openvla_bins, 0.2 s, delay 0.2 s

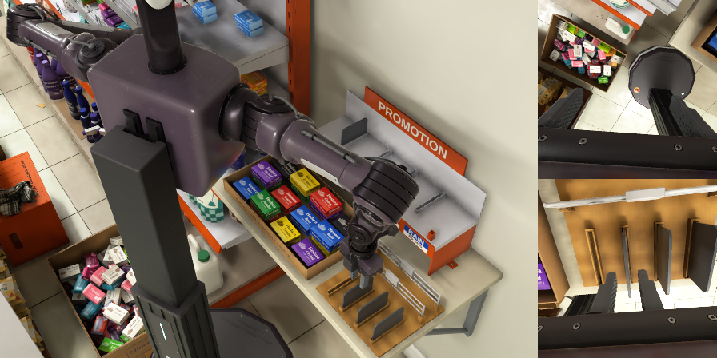R 231 255 1563, 5 70 72, 56 57 -60, 26. L -327 -152 1818, 5 70 72, 86 34 -39, 110. Base. Camera 2240, -5 -70 -72

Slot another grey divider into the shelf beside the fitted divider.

129 137 138 128 128 128 61 128 128 128 128 128 128 255 128 128 128
